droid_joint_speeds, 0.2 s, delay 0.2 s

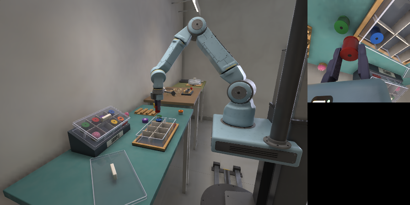R joints 18 34 34 119 -42 42 -19, 492 60 103, 0 0 -100, -71 71 0, 32. Torso joints 505. Camera 193 870 375, 36 -89 -27, -93 -37 -3

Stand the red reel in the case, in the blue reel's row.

[-0.59, 0.08, -0.02, -0.15, -0.04, 0.09, 0.45, 0.61, 0.000]
